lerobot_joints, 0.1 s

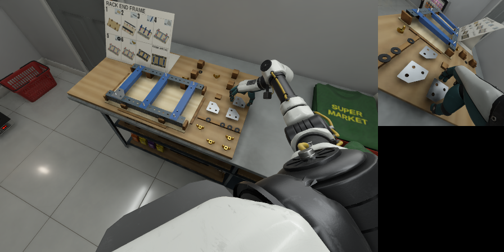R joints 19 46 62 76 -70 -64, 452 -512 49, 1 1 -100, 79 62 2, 68, tips 15 5 124, 24 88 126, 6 89 125, -10 40 66, -21 39 60. Torso joints 440. Base. Head -26 57. Camera 54 -37 709, 48 -23 -84, -44 -90 0
{"j1.pos": 19.4, "j2.pos": 45.7, "j3.pos": 62.3, "j4.pos": 76.0, "j5.pos": -70.0, "j6.pos": -64.0, "grip.pos": 71, "thumb_x.pos": 14.9, "thumb_y.pos": 5.3, "thumb_z.pos": 123.9, "index_x.pos": 23.7, "index_y.pos": 88.3, "index_z.pos": 125.6, "middle_x.pos": 6.5, "middle_y.pos": 88.8, "middle_z.pos": 125.1, "ring_x.pos": -10.3, "ring_y.pos": 40.4, "ring_z.pos": 66.1, "little_x.pos": -21.3, "little_y.pos": 38.7, "little_z.pos": 59.7, "t1.pos": 440.2, "forward.pos": 0.0, "left.pos": 0.0, "turn_left.pos": 0.0, "pan.pos": -25.9, "tilt.pos": 57.3}

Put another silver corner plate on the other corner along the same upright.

{"j1.pos": 19.6, "j2.pos": 45.2, "j3.pos": 61.2, "j4.pos": 75.6, "j5.pos": -69.6, "j6.pos": -65.0, "grip.pos": 71, "thumb_x.pos": 14.9, "thumb_y.pos": 5.2, "thumb_z.pos": 123.9, "index_x.pos": 23.6, "index_y.pos": 88.2, "index_z.pos": 125.5, "middle_x.pos": 6.4, "middle_y.pos": 89.0, "middle_z.pos": 125.1, "ring_x.pos": -10.4, "ring_y.pos": 40.6, "ring_z.pos": 66.2, "little_x.pos": -21.0, "little_y.pos": 38.7, "little_z.pos": 59.7, "t1.pos": 440.3, "forward.pos": 0.0, "left.pos": 0.1, "turn_left.pos": 0.0, "pan.pos": -25.9, "tilt.pos": 57.3}
